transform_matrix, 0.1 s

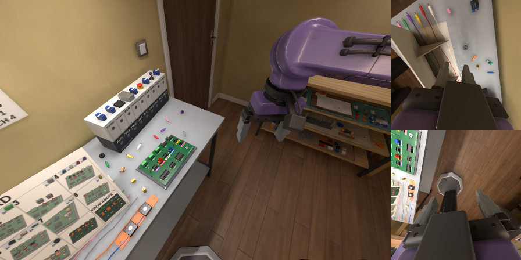R 381 -186 1241, 0 0 -100, 0 -100 0, 94. L 289 636 1106, -6 -6 -100, 92 39 -7, 34. Base. Camera 129 -3 1545, 68 -3 -74, -5 -100 0
right matrix: 1.000 0.001 0.001 0.381 0.001 -1.000 0.002 -0.186 0.001 -0.002 -1.000 1.241; gripper: 0.094
left matrix: -0.393 0.918 -0.056 0.289 0.919 0.390 -0.055 0.636 -0.029 -0.073 -0.997 1.106; gripper: 0.034
base: 0.000 0.000 0.000

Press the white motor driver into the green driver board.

right matrix: 1.000 0.001 0.001 0.382 0.001 -1.000 0.002 -0.186 0.001 -0.002 -1.000 1.241
left matrix: -0.578 0.816 -0.009 0.251 0.816 0.577 -0.039 0.681 -0.027 -0.030 -0.999 1.081
